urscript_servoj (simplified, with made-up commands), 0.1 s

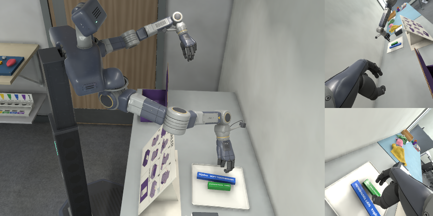R joints 53 87 -113 62 68 -82 120, 515 -501 933, 3 8 -100, -23 -97 -8, 36, tips 15 22 124, 24 72 125, 6 72 125, -10 40 66, -22 39 60. L joints 18 89 -49 28 99 -94 -78, 655 132 1165, 10 -17 -98, -1 98 -17, 29, tips 15 -25 124, 24 -69 125, 7 -69 125, -10 -40 66, -22 -40 59. Torso joints 650. Base. Camera -231 -1244 2001, 38 71 -60, 90 -44 4
right: servoj([0.9285, 1.5201, -1.9643, 1.0847, 1.1879, -1.4396, 2.0863])
right: rq_move(160)
right: set_thumb([0.015, 0.022, 0.124])
right: set_index([0.024, 0.072, 0.125])
right: set_middle([0.006, 0.072, 0.125])
right: set_ring([-0.010, 0.040, 0.066])
right: set_little([-0.022, 0.039, 0.060])
left: servoj([0.3091, 1.5570, -0.8599, 0.4828, 1.7246, -1.6361, -1.3700])
left: rq_move(177)
left: set_thumb([0.015, -0.025, 0.124])
left: set_index([0.024, -0.069, 0.125])
left: set_middle([0.007, -0.069, 0.125])
left: set_ring([-0.010, -0.040, 0.066])
left: set_little([-0.022, -0.040, 0.059])
set_torso([0.650])
set_base([0.000, 0.000, 0.0000])

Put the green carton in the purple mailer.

right: servoj([0.9081, 1.4561, -2.0030, 0.9819, 1.1761, -1.4570, 2.1758])
right: set_index([0.023, 0.073, 0.125])
right: set_middle([0.006, 0.072, 0.126])
right: set_little([-0.021, 0.039, 0.059])
left: servoj([0.3110, 1.5503, -0.8611, 0.4869, 1.7235, -1.6322, -1.3728])
left: rq_move(178)
left: set_thumb([0.015, -0.024, 0.124])
left: set_little([-0.021, -0.040, 0.060])
set_torso([0.653])
set_base([0.000, 0.000, -0.0001])
